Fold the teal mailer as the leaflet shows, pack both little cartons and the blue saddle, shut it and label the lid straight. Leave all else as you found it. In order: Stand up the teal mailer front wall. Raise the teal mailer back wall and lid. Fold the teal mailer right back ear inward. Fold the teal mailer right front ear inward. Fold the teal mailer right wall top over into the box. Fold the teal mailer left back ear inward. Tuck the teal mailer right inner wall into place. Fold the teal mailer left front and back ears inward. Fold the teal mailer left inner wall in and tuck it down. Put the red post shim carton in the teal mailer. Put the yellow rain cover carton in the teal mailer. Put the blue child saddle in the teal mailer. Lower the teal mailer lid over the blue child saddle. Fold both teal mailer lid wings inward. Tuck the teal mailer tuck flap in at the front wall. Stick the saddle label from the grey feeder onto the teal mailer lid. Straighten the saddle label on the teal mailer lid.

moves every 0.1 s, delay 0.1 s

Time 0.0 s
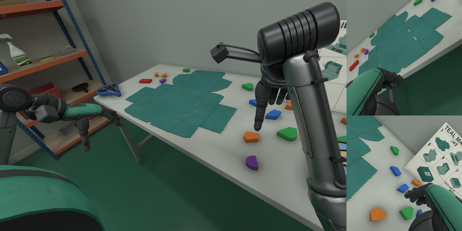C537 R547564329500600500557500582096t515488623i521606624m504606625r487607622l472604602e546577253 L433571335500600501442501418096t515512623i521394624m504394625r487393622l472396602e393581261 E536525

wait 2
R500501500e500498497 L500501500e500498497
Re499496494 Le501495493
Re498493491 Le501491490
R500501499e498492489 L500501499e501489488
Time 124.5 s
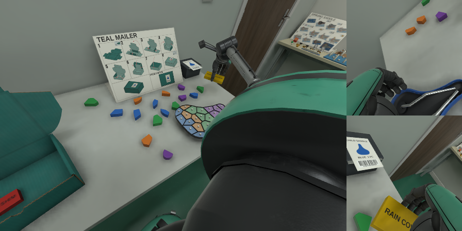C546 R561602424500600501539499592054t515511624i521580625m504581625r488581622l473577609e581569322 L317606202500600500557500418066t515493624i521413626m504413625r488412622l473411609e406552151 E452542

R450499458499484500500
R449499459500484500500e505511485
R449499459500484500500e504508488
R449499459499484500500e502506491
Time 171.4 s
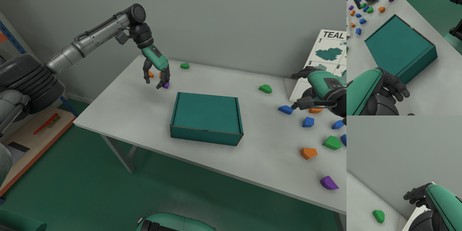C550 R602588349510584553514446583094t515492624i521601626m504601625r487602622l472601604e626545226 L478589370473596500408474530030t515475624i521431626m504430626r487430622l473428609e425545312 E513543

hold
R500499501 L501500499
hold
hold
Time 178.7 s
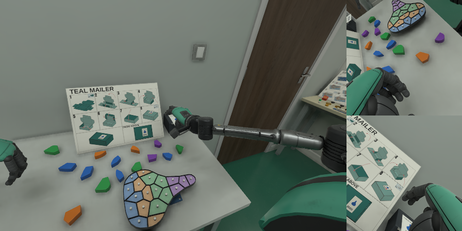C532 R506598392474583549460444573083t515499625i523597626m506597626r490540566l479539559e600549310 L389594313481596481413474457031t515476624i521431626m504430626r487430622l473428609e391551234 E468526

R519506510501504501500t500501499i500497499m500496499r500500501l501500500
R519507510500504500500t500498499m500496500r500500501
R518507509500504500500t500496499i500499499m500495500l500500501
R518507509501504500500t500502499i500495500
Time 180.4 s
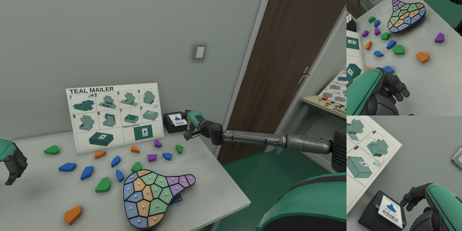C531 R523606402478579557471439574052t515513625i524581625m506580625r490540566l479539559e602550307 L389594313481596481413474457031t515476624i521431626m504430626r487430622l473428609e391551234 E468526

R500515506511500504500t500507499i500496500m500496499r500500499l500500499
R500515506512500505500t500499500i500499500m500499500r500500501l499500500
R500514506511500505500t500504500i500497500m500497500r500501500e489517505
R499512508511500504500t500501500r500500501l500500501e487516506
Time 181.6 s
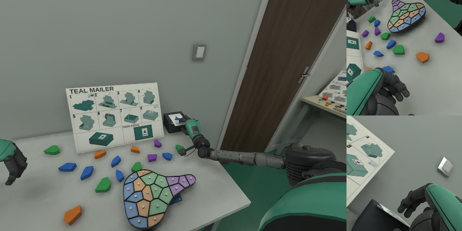C532 R519616415467550580482413546025t515526625i524566626m506566625r490540566l478539560e587569313 L389594313481596481413474457031t515476624i521431626m504430626r487430622l473428609e391551234 E468526

Rt500501500i500499500m500499500r500501500l501500500
R500499500t500505499i500497499m500497499r500500499l500500499
Rt499499501i500499501m500499501r500500501l500500501
Rt499500500i500499500m500500501
Rt500505499i500497500m500498500r500500499l500500499
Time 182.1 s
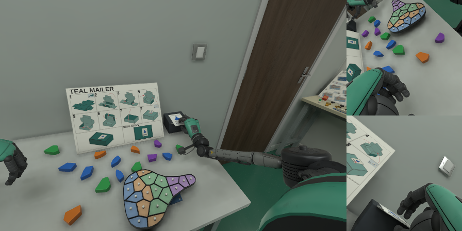C532 R519616416468550580482413547018t515530624i524563626m506563625r490540566l479539560e586569313 L389594313481596481413474457031t515476624i521431626m504430626r487430622l473428609e391551234 E468526

Rt500501500i500499500m500499500r499500500l500500499
Rt501505499i500497499m500497499r500500499
Rt500501501i500496500m500496500r500500501l500500501
Rt500502501i500496500m500496500
Rt500502501i500496501m500496501
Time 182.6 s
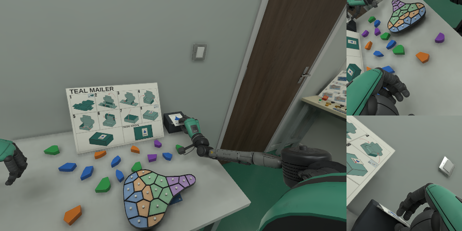C532 R519616416468550580482413547010t515534624i524559625m506560625r490540566l478539559e586569313 L389594313481596481413474457031t515476624i521431626m504430626r487430622l473428609e391551234 E468526

Rt500504500i500495500m500495500
Rt500505500i500494500m500495500
Rt500505500i500496500m500494500
Rt500505500i500499500m500499500
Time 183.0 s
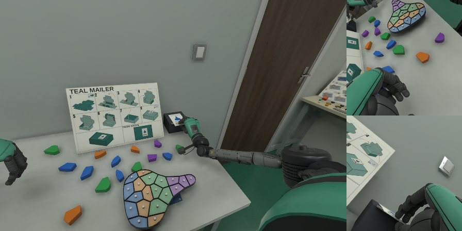C532 R519616416468550580482413547002t515537625i524554626m506555626r490540566l478539560e586569313 L389594313481596481413474457031t515476624i521431626m504430626r487430622l473428609e391551234 E468526

Rt500505498i499496498m500498498
Rt501510496i498493497m500495497r500500498l501500498
Rt501514494i497490496m499492496r500500497
Rt501515495r500500497l501501497
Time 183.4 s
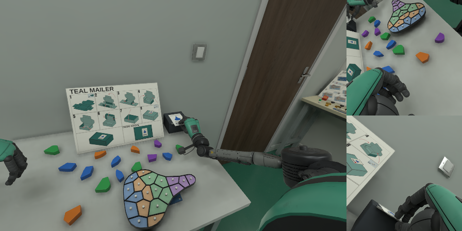C532 R519616416468550580482413546001t515538625i524553626m507554625r490540566l478539559e586569313 L389594313481596481413474457031t515476624i521431626m504430626r487430622l473428609e391551234 E468526

Rr500500497
Rr500500497l501500498
Rt502512495m500492496r500500497l500500498
Rr500500497l500500498
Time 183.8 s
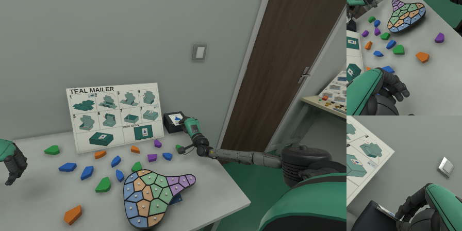C531 R519616416467550581482413546000t515540624i523553626m506554625r490540562l479540556e586569313 L389594313481596481413474457031t515476624i521431626m504430626r487430622l473428609e391551234 E468526

Rr500500497l500500498
R501498498
R501490496t501512496r500501498l500501498
R503480492
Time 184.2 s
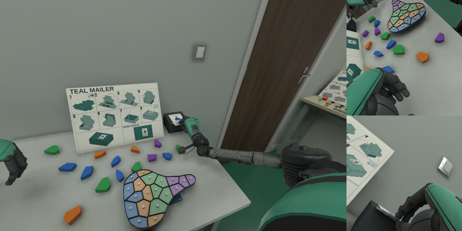C532 R519615416467549581482413546000t515540624i523553626m507553625r490540559l479540553e587569313 L389594313481596481413474457031t515476624i521431626m504430626r487430622l473428609e391551234 E468526

R505469486
R507461484m499495497r500501499l500501499
R507459482
R503461477
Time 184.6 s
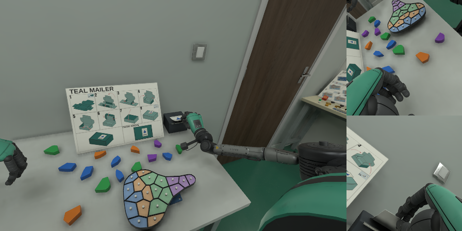C531 R521604412468550580482413547000t515541624i523551625m507552624r490541557l478541552e594562311 L389594313481596481414474457031t515476624i521431626m504430626r487430622l473428609e391551234 E468526

R498464468501499500500r499501499
R486472461501498500500
R471485456501498500500
R459495454501497501500
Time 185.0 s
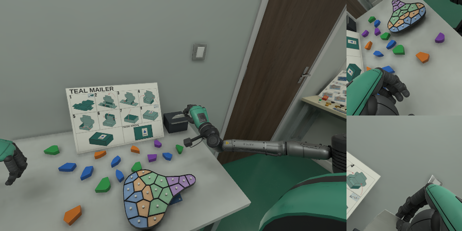C532 R520590399467550580481413546000t515541624i523551625m506552624r490542556l478542551e603551306 L389594313481596481413474457031t515476624i521431626m504430626r487430622l473428609e391551234 E468526

R454500454501497501500
R453500455502497501500e486518509
R453500455501497501500
R453499455501497501500
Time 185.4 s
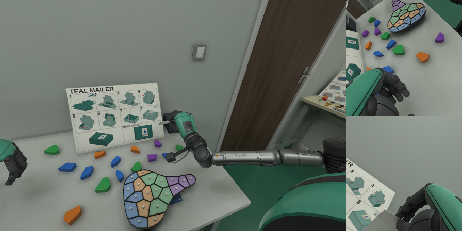C532 R502589380464548580481412544000t515541624i523551625m506552624r490542556l478542551e600556308 L389594313481596481413474457031t515476624i521431626m504430626r487430622l473428609e391551234 E468526

R454501455501497500500
R454500455502497500500
R454500455501497501500e467532508
R454500455501497501500e463531507
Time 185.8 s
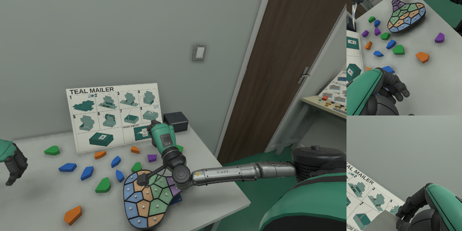C531 R482588361460546579479411541000t515541624i523551625m506552624r490542556l478542551e590568311 L389595313481596481413474457031t515476624i521431626m504430626r487430622l473428609e391551234 E468526

R454500455501497501500e459532503
R454500455501497501500e456532499
R454500454501497500500e453530496
R454500455502496500500e451527493
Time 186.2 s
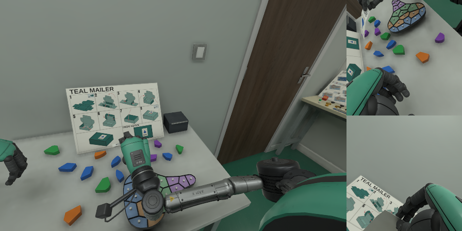C532 R462588341456544578479410539000t515541624i523551625m506552624r490542556l478542551e572582312 L389594313481596481413474457031t515476624i521431626m504430626r487430622l473428609e391551234 E468526

R454500455e450524490
R464500465501498501500
R482499482500498501500
R496500495
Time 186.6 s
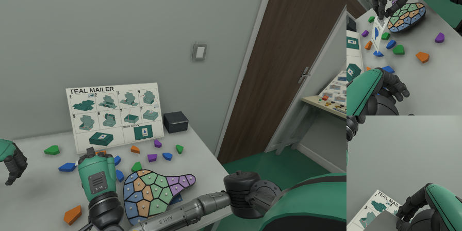C532 R446588324453543578478410536000t515541624i523551625m506552624r490542556l478542551e552592308 L389594313481596481413474457031t515476624i521431626m504430626r487430622l473428609e391551234 E468526

hold
hold
hold
hold
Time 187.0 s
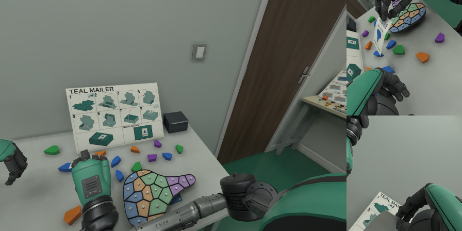C532 R443588322452542577478409536000t515541624i523551625m506552624r490542556l478542551e551592308 L389594313481596481414474457031t515476624i521431626m504430626r487430622l473428609e391551234 E468526

L499500499
hold
hold
hold
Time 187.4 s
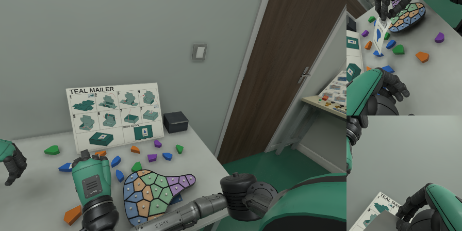C532 R443588322452542577478409536000t515541624i523551625m506552624r490542556l478542551e552592308 L389594312481596481413474457031t515476624i521431626m504430626r487430622l473428609e391551234 E468526

B500502500
B501509500
B502518500
Rt500512496i499493498r500501499 B502528500
B503537500
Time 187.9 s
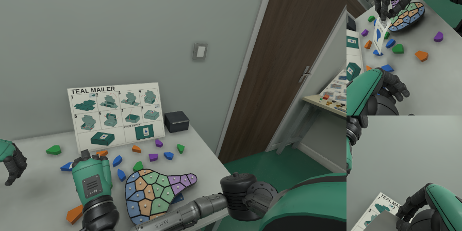C532 R443588322452542577478409536000t515541624i523551625m506552624r490542556l478542551e551592308 L389594312481596481414474457031t515476624i521431626m504430626r487430622l473428609e390551233 E468526

B504545500
B505552500
R499500500 B505557500
B505561499
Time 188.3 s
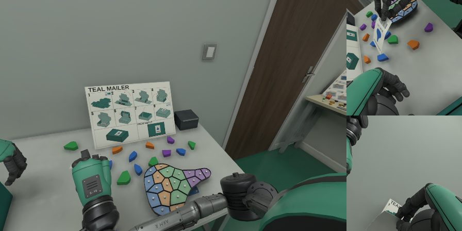C532 R443588322452542577478409536000t515541624i524551626m506552624r490543556l478542551e551592308 L389594312481596481414474457031t515476624i521431626m504430626r487430622l473428609e391551234 E468526

B505564499
B506566500
B506566500
B506564500
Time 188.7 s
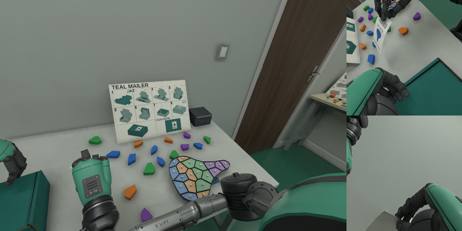C531 R443588322452542577478409536000t515541624i524551626m506552624r490543556l478542551e552592308 L389594312481596481414474457031t515476624i521431626m504430626r487430622l473428609e391551234 E468526

B505561500
B505557500
B504551499
B504543500
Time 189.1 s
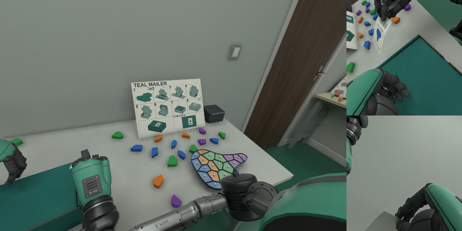C531 R443588322452542577478409536000t515541624i524551626m506552624r490543556l478542551e552592308 L389595312481596481413475457031t515476624i521431626m504430626r487430622l473428609e392551234 E468526

B503535500
B502527500
B501518500
hold
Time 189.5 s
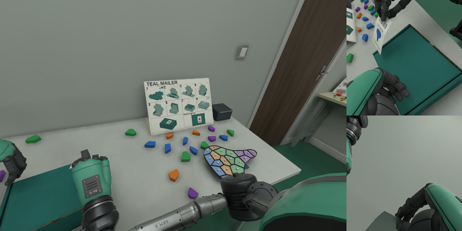C531 R443588322452542577478409536000t515541624i524551626m506552624r490543556l478542551e552592308 L389595312481596481413475457031t515476624i521431626m504430626r487430622l473428609e392551234 E468526

hold
hold
hold
hold
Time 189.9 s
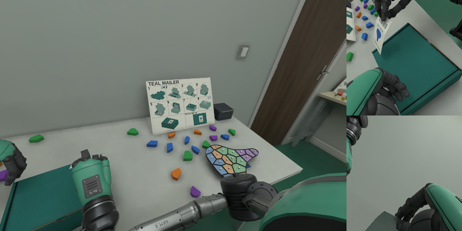C532 R443588322452542577478409536000t515541624i524551626m506552624r490543556l478542551e551592308 L389594312481596481414474457031t515476624i521431626m504430626r487430622l473428609e391551234 E468526

hold
E506502
E529508
Rt501512495m499495498 E562516
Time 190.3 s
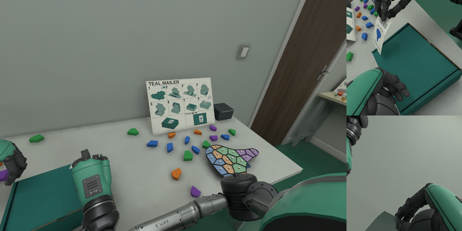C532 R444588322452542577478409536000t515541624i524551626m506552624r490543556l478542551e552592308 L390595313481596481413474457031t515476624i521431626m504430626r487430622l473428609e391551234 E469526

E595524
E616530
E618531
E601526
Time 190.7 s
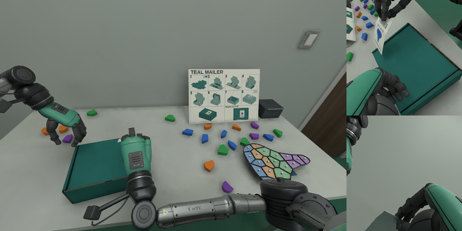C537 R475586336479542588490409541000t515541624i524551626m505552625r490543556l478542551e574590289 L421593344476596488404474487031t515476624i521431626m504430626r487430622l473428609e398549269 E487531

E568518
hold
hold
hold
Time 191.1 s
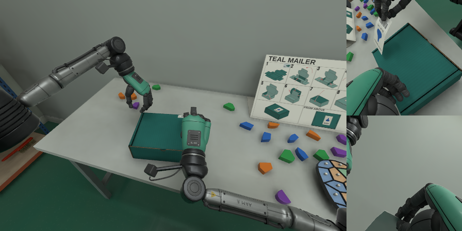C543 R513584339510542590505409542000t515541624i524551626m505552625r490543556l478542551e589589261 L464591366473596497405474520031t515476624i521431626m504430626r487430622l473428609e417548303 E507536

hold
hold
hold
R478500504
R458503508
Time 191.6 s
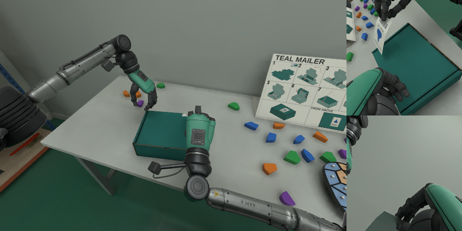C543 R514584339512542590506409542000t515541624i524551626m505552625r490543556l478542551e589589260 L466591366473596497406474522031t515476624i521431626m504430626r487430622l473428609e418548304 E508536

R457510508
R470519505e472506508
R486523501e486504502
R496523497e495504497
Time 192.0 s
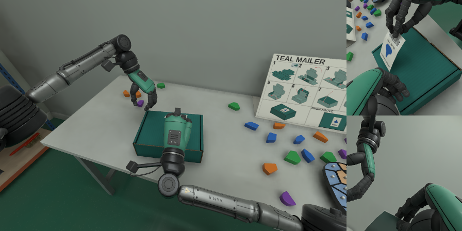C543 R498590342512542590506409542000t515541624i524551626m505552625r490543556l478542551e575592264 L467591366473596497406474522031t515476624i521431626m504430626r487430622l473428609e418547304 E508536

R500521493e499504494
R499517491
R499509494
hold
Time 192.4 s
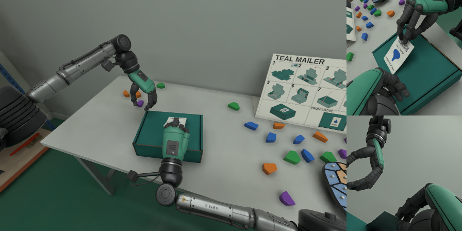C543 R498597340512542590506409542000t515541624i524551626m505552625r490543556l478542551e573594262 L466591366473596497406474522031t515476624i521431626m504430626r487430622l473428609e418547304 E508536

hold
R500500500
hold
hold
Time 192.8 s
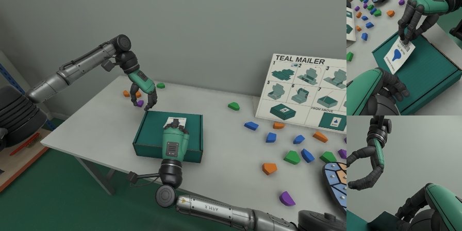C543 R498598339512542590506409542000t515541624i524551626m505552625r490543556l478542551e573594262 L466591366473596497406474522031t515476624i521431626m504430626r487430622l473428609e418548304 E508536

R501500499 L501499499
L502499499
R501500499t502511496i498493497m500496498
hold
hold
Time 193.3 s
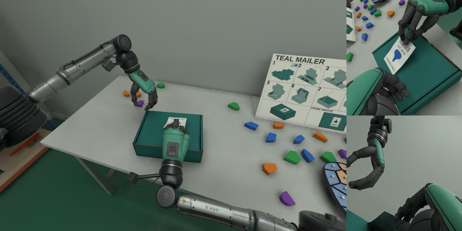C543 R498598339512542590506409542000t515541624i524550626m505552625r490543556l478542551e573594262 L467591366473596497406474522031t515476624i521431626m504430626r487430622l473428609e418548304 E508536

hold
R499503497 L518502497501499497500
R499507495500501500500 L536504494503498493500
R499510494 L545506492504498491500
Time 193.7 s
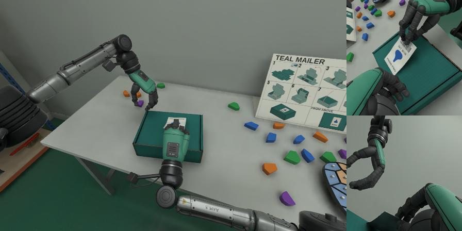C543 R498598339512542590506409542000t515540624i524550625m506552625r490543556l478542551e573595262 L467591366473596497406475521031t515476624i521431626m504430626r487430622l473428609e419548304 E508536

R500511495 L544505492504497491500
R500511496 L544505491504497491500
R500510497 L543506492504497491500e507508501
R499506498 L538509493503498492500
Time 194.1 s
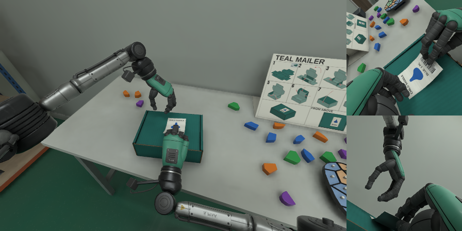C543 R498603337512542590506409542000t515540624i524550625m506552625r490543556l478542551e572596260 L489594363487599502402487516031t515476624i521431626m504430626r487430622l473428609e421553304 E508536

L531513494502498494500
L518519496502499496500
L506521499
L500519500
